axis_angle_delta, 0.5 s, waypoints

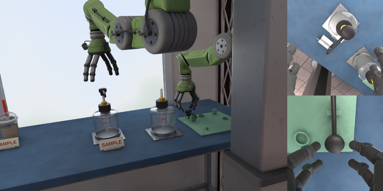R 616 -111 56, 0 0 -100, 0 100 0, 48, tips 18 -32 147, 18 32 147, -18 32 146, -18 -32 147. L 520 318 288, 0 0 -100, 65 -76 0, 126, tips 18 74 147, 18 -74 147, -18 -74 147, -18 74 147. Base. Camera -458 411 424, 94 -25 -24, -28 -96 -7

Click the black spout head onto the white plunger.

right position: 0.0 0.0 -1.0; rotation: -0.58 -0.55 0.60 0.4; gripper: 4.6; thumb: 0.0 0.1 0.0; index: 0.0 -0.2 0.0; middle: 0.0 0.0 0.0; ring: 0.0 0.1 0.0
left position: 0.0 0.0 0.0; rotation: 0.01 0.62 -0.79 0.4
base: 0.0 0.0 0.0
